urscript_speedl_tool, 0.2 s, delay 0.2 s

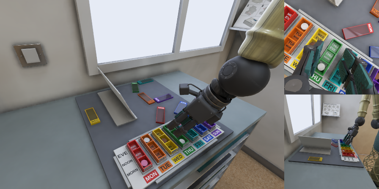R 136 318 329, -35 89 28, 63 0 78, 46. Base. Camera 398, 2 53 85, 100 -4 0

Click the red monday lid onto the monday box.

speedl(in_tool([0.044, 0.062, 0.019, 0.49, -0.39, -1.33]), a=5)
rq_move(149)
set_base([0.000, 0.000, 0.00])
